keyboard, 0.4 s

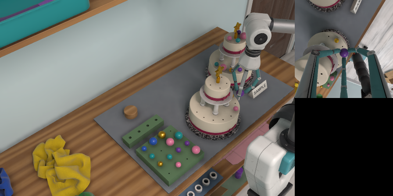R 353 976 992, -6 100 -1, 58 3 -81, 28, tips 0 -20 200, 18 10 199, -17 10 199. Camera 1158, -3 71 70, 100 4 0

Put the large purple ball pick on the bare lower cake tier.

> a5 f5 w4 e1 x15
